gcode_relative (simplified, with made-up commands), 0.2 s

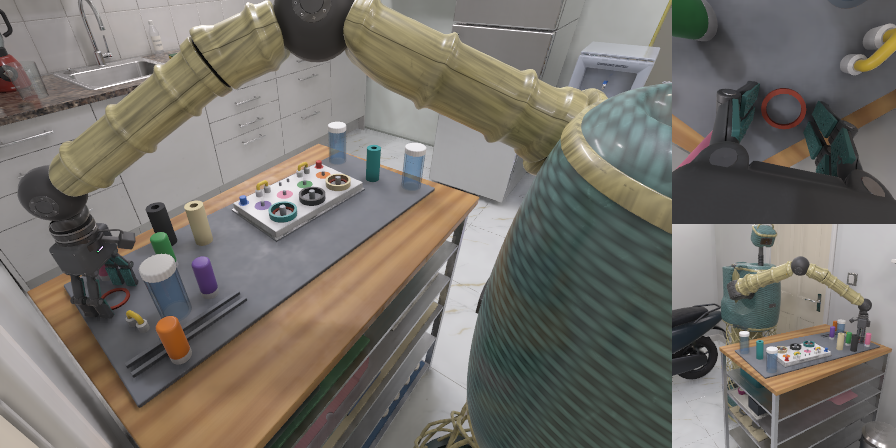R 810 264 26, 1 0 -100, -47 88 0, 70. Base. Camera 168 403 546, 47 -65 -60, -82 -57 -2

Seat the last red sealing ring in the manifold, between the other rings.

G91 G1 X0.2 Y-0.1 Z-0.5 A0.0 B0.0 C0.0 S64.4
